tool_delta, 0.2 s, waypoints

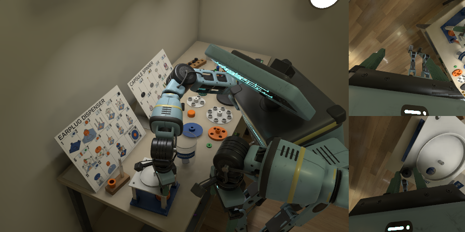R -34 895 672, 0 100 0, -36 0 93, 34. L 133 692 453, 0 100 1, -23 -1 97, 110. Base. Camera 1048, 0 63 78, 100 -1 0

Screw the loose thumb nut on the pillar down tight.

R500500500500500448500 L500500500 B500500500
